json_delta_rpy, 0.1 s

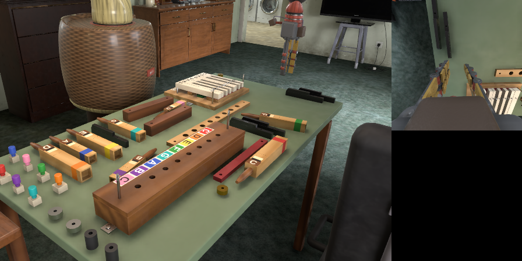R 733 117 114, 0 -1 -100, -25 -97 1, 41. Base. Camera 853 -1209 468, -31 84 -44, 93 36 3

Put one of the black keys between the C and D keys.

{"arm": {"position": {"x": 19.6, "y": 2.8, "z": -7.0}}}
